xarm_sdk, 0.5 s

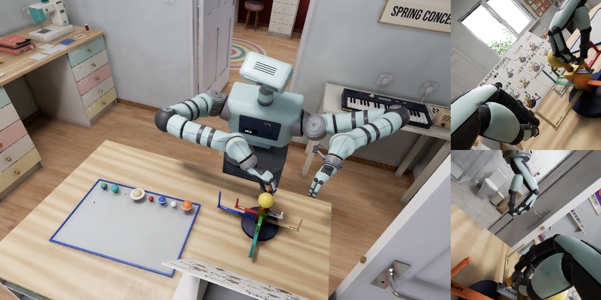R 497 102 134, 14 28 -95, 34 88 32, 7, tips 13 30 104, 21 50 105, 5 50 105. L 469 256 152, 33 -11 -94, -90 28 -34, 0, tips 13 -35 104, 20 -42 105, 5 -41 105. Base. Camera 1153 86 888, -72 -17 -67, -28 96 7
right.set_servo_cartesian([497.3, 102.1, 134.3, 161.5, 1.7, 158.3])
right.set_gripper_position(70)
right.move_thumb(12.6, 30.3, 103.6)
right.move_index(20.6, 49.6, 104.7)
right.move_middle(4.8, 49.5, 104.8)
left.set_servo_cartesian([468.5, 255.8, 151.8, -159.9, -0.1, -107.5])
left.set_gripper_position(0)
left.move_thumb(12.7, -34.8, 104.5)
left.move_index(19.6, -41.7, 105.2)
left.move_middle(5.3, -41.0, 105.0)
base.move(0.0, 0.0, 0.0)

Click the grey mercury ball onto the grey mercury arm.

right.set_servo_cartesian([497.5, 101.2, 132.1, 161.4, 1.7, 158.2])
right.set_gripper_position(0)
right.move_thumb(14.4, 41.3, 99.8)
right.move_index(18.7, 41.7, 101.7)
right.move_middle(4.7, 46.0, 102.4)
left.set_servo_cartesian([468.5, 255.8, 151.9, -159.9, -0.1, -107.5])
left.set_gripper_position(3)
left.move_thumb(12.8, -38.1, 103.5)
left.move_index(19.0, -39.7, 104.4)
left.move_middle(5.1, -39.5, 104.2)
base.move(0.0, 0.1, 0.0)
